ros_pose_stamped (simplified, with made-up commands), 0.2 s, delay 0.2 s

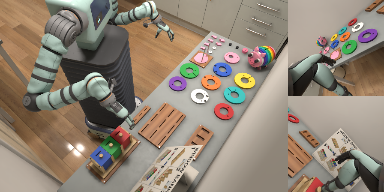R 321 -434 232, 9 -4 -100, 90 -42 9, 70, tips 12 -2 105, 18 81 106, 4 81 105. L 341 216 139, 0 0 -100, -100 0 0, 81, tips 13 10 103, 18 -89 104, 3 -90 105. Base. Camera 535 -814 1023, -18 54 -82, 96 28 -3
right_pose: {position: {x: 0.3206, y: -0.4345, z: 0.2321}, orientation: {x: 0.841, y: 0.539, z: 0.027, w: 0.038}}
right_gripper: {position: 0.0701}
right_thumb: {thumb_x: 0.0123, thumb_y: -0.0016, thumb_z: 0.1048}
right_index: {index_x: 0.0177, index_y: 0.0815, index_z: 0.1056}
right_middle: {middle_x: 0.0039, middle_y: 0.0809, middle_z: 0.1053}
left_pose: {position: {x: 0.3410, y: 0.2156, z: 0.1391}, orientation: {x: 0.707, y: -0.707, z: -0.001, w: 0.000}}
left_gripper: {position: 0.0806}
left_thumb: {thumb_x: 0.0127, thumb_y: 0.0103, thumb_z: 0.1033}
left_index: {index_x: 0.0178, index_y: -0.0890, index_z: 0.1043}
left_middle: {middle_x: 0.0034, middle_y: -0.0895, middle_z: 0.1052}
base: {forward: 0.0000, left: 0.0000, turn_left: 0.000}

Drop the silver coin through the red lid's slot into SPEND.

right_pose: {position: {x: 0.3472, y: -0.4277, z: 0.2525}, orientation: {x: 0.834, y: 0.551, z: 0.001, w: -0.001}}
right_gripper: {position: 0.0806}
right_thumb: {thumb_x: 0.0131, thumb_y: -0.0110, thumb_z: 0.1026}
right_index: {index_x: 0.0177, index_y: 0.0895, index_z: 0.1046}
right_middle: {middle_x: 0.0039, middle_y: 0.0902, middle_z: 0.1052}
left_pose: {position: {x: 0.3419, y: 0.2155, z: 0.1389}, orientation: {x: 0.707, y: -0.707, z: 0.000, w: 0.001}}
